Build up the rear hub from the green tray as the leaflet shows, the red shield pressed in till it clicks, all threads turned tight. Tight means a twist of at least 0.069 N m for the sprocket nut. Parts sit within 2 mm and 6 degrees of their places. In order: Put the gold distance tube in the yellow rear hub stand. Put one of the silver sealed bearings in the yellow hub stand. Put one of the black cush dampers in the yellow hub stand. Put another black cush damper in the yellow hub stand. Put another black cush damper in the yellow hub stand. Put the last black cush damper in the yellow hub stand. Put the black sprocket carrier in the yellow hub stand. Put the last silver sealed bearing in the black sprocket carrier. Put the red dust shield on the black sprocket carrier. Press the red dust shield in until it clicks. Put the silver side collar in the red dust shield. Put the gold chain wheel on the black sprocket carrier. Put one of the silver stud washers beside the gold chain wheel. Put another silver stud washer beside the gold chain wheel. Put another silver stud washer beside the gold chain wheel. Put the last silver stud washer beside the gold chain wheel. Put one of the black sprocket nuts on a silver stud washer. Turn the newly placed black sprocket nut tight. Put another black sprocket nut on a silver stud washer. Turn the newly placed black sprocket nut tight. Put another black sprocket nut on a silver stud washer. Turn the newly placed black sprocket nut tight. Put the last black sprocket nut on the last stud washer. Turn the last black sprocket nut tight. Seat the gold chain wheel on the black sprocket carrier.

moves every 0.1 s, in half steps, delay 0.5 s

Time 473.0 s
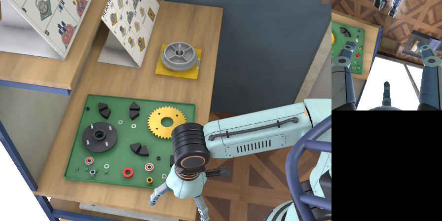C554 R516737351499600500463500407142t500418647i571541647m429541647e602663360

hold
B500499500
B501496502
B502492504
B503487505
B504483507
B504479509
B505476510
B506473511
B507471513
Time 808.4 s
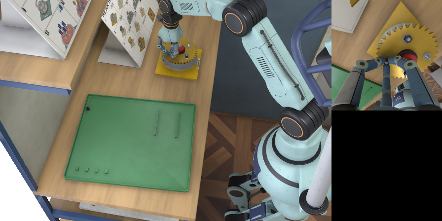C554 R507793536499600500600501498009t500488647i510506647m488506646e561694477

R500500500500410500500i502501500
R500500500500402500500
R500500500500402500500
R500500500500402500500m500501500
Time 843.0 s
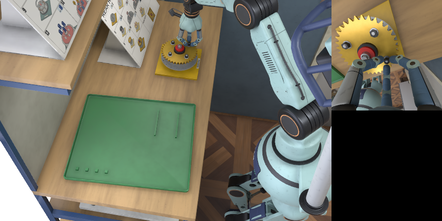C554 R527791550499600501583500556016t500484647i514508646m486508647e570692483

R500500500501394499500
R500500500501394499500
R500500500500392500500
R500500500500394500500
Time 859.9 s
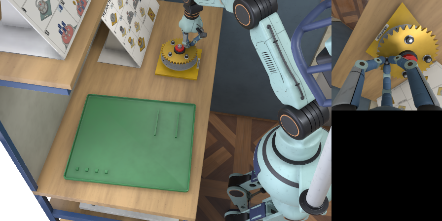C554 R527793550499600500400499504008t500488646i511506647m490507647e570692484

R500498500501602499500t500521487i470492480m522482481
R500498500500602500500t500522486i469491478m524481479
R501500501500600500500
R501500501500602500500i470490479
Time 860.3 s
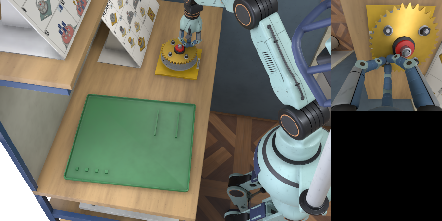C554 R527793550499600500429499570007t500489646i512501646m492508646e570692484

R501498501500600500500
R503498500500600500500
R503498500500600500500m528485479
R501498499500602500500t500521487i473486480m529486479
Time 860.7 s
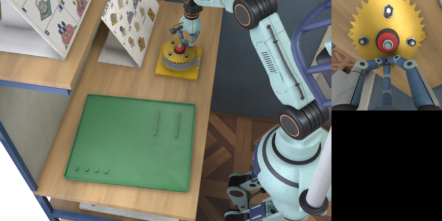C554 R527793550499600501498499600006t500489646i511504646m490506646e570692483

R501498499500602500500
R501498499501602501500i477483481m530488478
R500498497501602501500
R499498499499600501500t500516491i481488487m523490485
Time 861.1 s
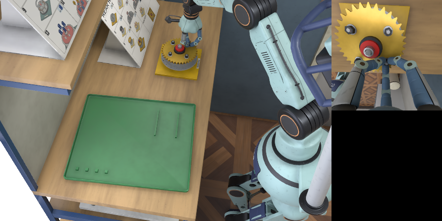C554 R527793550500600501568500574006t500489646i508506646m488503646e569693484

R500500500499602501500t500515492i480490487m520488486
R500498500500594500500i478492486m518485486
R500498500500558500500i476494486m516483486
R500500500500520500500t500516491i475496486m515480486
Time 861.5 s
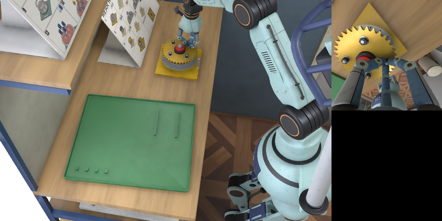C554 R527793550500600501600500505006t500489646i508507646m488505646e570692484

Rt500518490i474496485m518478483
R499498499500500500500t500520488i473495483m521476480
Rt500521487i471495481m523474477
R497498497500496500500t500516490i479492486m521482483
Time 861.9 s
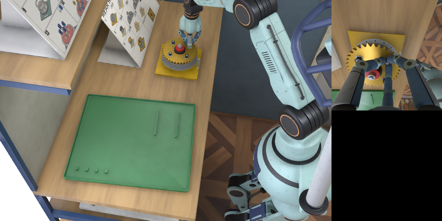C554 R527793550499600501577501436008t500489646i512502646m493511646e570692484

R497498497500484500500t500506497i492499496m507492496
R497496497500468500500t500499500i501501500m499501500
R499490499500456500500t500497500i503502500m497502500
R499484499500448500500t500497500m497502500
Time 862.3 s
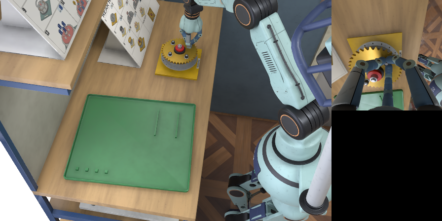C554 R527793550499600501570501429006t500490646i510501645m492511646e570692484

R499482499500452500500
R500484500500462500500t500498500i502503500m498499500
R500490500500478500500i502504501m498497500
Rt500499500i501504501m498496500
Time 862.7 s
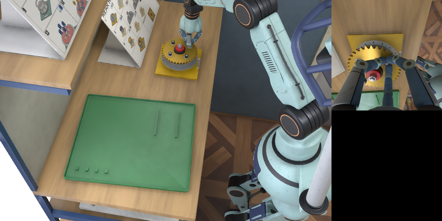C554 R527793550499600501578501437009t500488646i511502646m491511647e570692483

Rt500499500i501503501
Rm499498500
R500498500t500493500i505505500m494502500
R495484497t500485500i512508500m487506500
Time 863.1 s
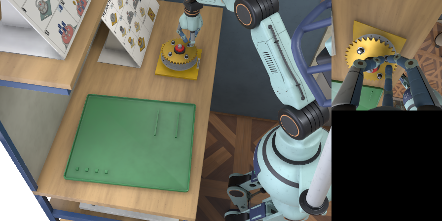C554 R527790550499600501594501467014t500485646i513503645m488513646e570691483

R489470494500498500500
R480470486
R470480478500496500500
R465490478500496500500i502501500
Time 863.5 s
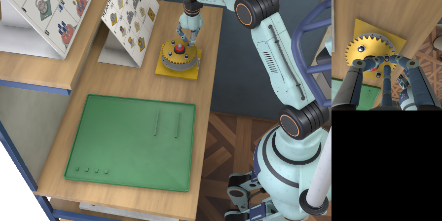C554 R527789550499600501595501470016t500484646i514507646m486509646e570691482

R467498478500496500500
R474500483
R485500489
R495500497
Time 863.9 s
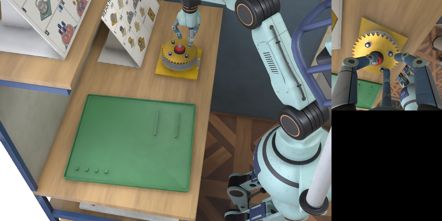C554 R524784548499600501596501471043t500470646i525514646m474515646e570689480

hold
hold
hold
hold
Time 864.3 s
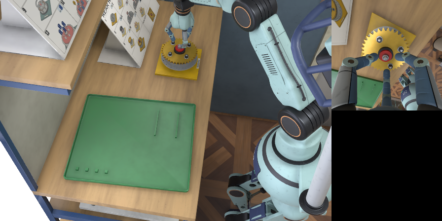C554 R517783543499600501596501474045t500469646i526515646m474515646e568689478

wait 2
Rt500496501i504502501m496502501
Rt500476503i521512503m479512503
Rt500449498i545526498m455526498
Rt500433484i560535485m440535485
Rt500447481i549528481m451528481
Rt500468483i531518481m469518481
Rt500487491i514508489
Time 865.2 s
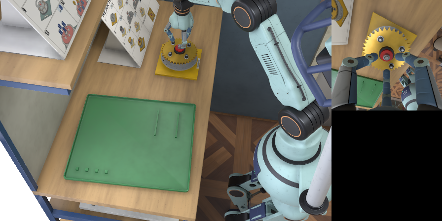C554 R517783543499600501596501474049t500467647i528516647m472516647e567689478

hold
Rt500495495
Rt500499497
R499502499t500512509i488493508m512494508
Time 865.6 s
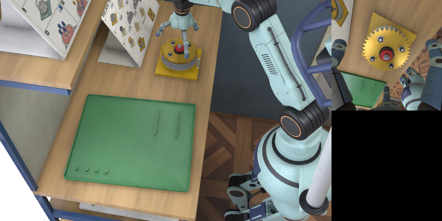C554 R517783543499600501596501474142t500401635i586550637m414550637e567689478

R499508499
R500512500t500511509m511494508
R501516501t500513509i491495507m509495507
R500518500i491495507m504498503
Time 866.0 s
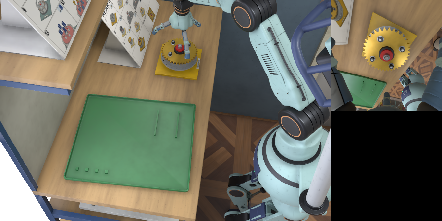C554 R517783543499600501596501474142t500391628i596555629m406554630e567689478

R501518499499502499500t500504503i495497504m504497503
R501516499t500502501i496498503m504497503
R500516500i497498502
R500518500t500509503i486492506m514492506
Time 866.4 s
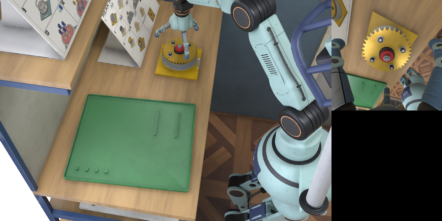C554 R517785543499600501596501474142t500403637i584549636m417548638e567690478

R500518500t500502501i496498502m503498502
R500518500t500510504i485492506m514492506
R500516500t500497499i506504498m494503498
R500516500
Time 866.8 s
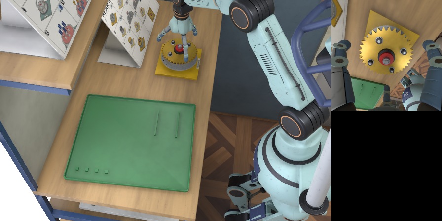C554 R517789543500600500596500473142t500410642i578545642m422545642e566691479

R500516500t500494498
R500516500
R500514500
R500508500i501500499
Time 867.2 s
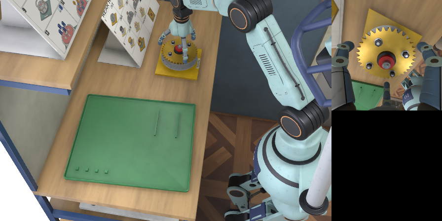C554 R517793543500600500596500473142t500417645i568539647m432539647e566693480

hold
Rt500508503i495497503m504498503
Rt500507504i496498503
Rt500505503m505498503
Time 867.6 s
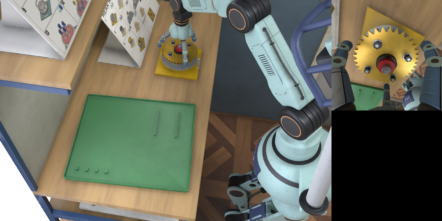C554 R517796543500600500596500473142t500412643i575544644m424543644e565694481

Ri495497501m506497501
Rt500500499i495497502m506497502
Rt500509502i484490505m517490505
Rt500521504i472484506m530483507
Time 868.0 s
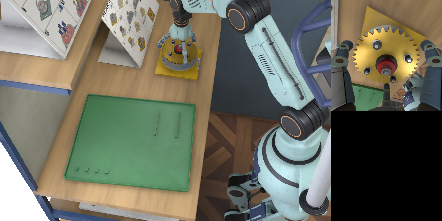C554 R517797543500600500596500473142t500416645i574543644m425543644e565694481

Rt500522505i470483506m532481507
Rt500516504i477487505m525485506
Rt500512504i482490505m520487506
R500502500t500510503i485492504m517489505
Rt500508503i488493504m514491505
Rt500508502i489494503m513492504
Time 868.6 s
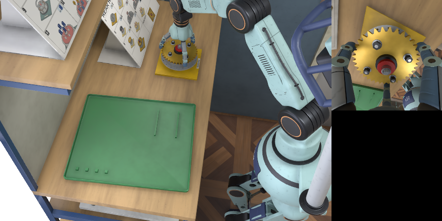C554 R517797543500600500596500473142t500420646i568539648m431540647e565694481

Rt500507502i491495503m512492504
Rt500508502
R499502501500498500500m511492504
R499502501500496500500t500507502i491495503m510493504
R500502500500494500500i492495503
R500502500500494500500t500506502i493495503
R500502500500494500500i494495502
Rm510494503
hold
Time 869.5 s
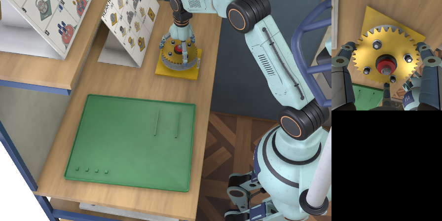C554 R517797543500600500596500473142t500419646i568539647m430540647e565694481

Ri494494503m511494504
hold
Ri495494502m509495503
hold
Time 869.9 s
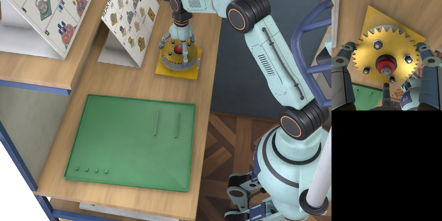C554 R517797543500600500597500477142t500419646i568540647m430539647e565694481

Rt500507503i494494503m510494504
Ri494494503
Ri495494503m509495504
Rt500509503i492493503m512493504
Rt500513503i487490504m517490505
Rt500514503i485489504m519489505
R499502501
Rt500513504i487489504m518490505
R500502503500496500500t500511504i489491504m516491505
Rt500510503i491492503m514491504
Rt499509503i492493503m512492504
Rt499510503
hold
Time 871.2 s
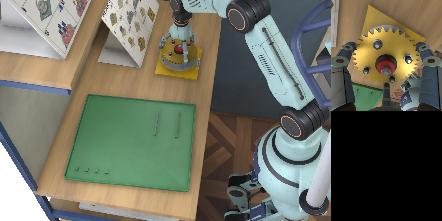C554 R517797543500600500597500477142t500419646i568539648m430540647e565694481

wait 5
Rt500505502i497496502m506496503
Rt500499500i500500501m500500501
Rt500498499i502501499m498501499
Rt500496498i503502498m497502498
Rt500494497i506504496m495503496
R499500501m495504496
Rm497503498
hold
Rt500501500i501501499m501500500
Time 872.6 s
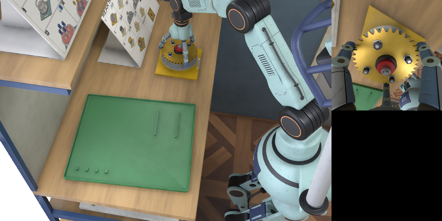C554 R517797543500600500598500478142t500417646i569540648m428540647e565694482

Rt500501500
hold
Ri501500500
hold
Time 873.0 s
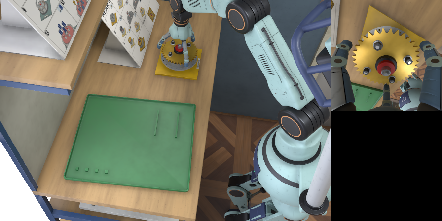C554 R517797543500600500598500479142t500411643i575543644m423544643e564695482

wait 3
R498482504
R496460511
R493432519
R490406528
R489396533
R490406531
R493432522
